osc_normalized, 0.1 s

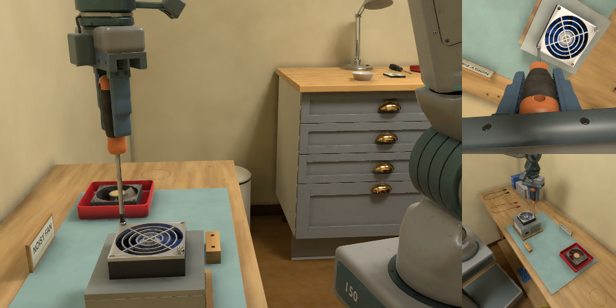R 489 -146 269, 0 0 -100, -33 94 0, 32. Camera 504 438 408, -27 -91 -30, -96 28 0

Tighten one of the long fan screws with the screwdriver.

[0.000, 0.000, 0.000, -0.003, 0.001, -0.346, 0.59]
